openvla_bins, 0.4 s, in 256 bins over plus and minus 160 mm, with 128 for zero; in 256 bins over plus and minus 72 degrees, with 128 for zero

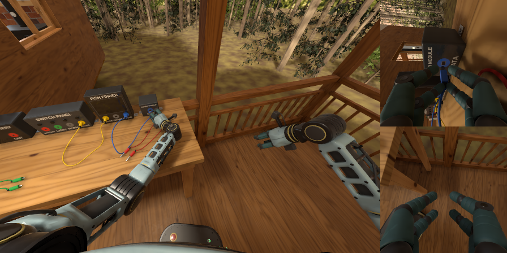R 310 57 549, -20 23 95, 92 -30 27, 20, tips 19 -18 131, 19 18 131, -19 18 131, -19 -18 131. L -216 -70 749, -63 -44 64, 16 73 66, 15, tips 19 15 131, 19 -16 131, -19 -5 131, -19 12 132. Base. Camera 566, 0 -67 -74

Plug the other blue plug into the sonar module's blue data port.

128 128 128 128 128 128 46 128 128 128 128 128 128 128 128 128 128 128 128 128 128 128 128 127 128 29 128 124 128 128 128 128 128 128 128 128 128 128 128 128 128
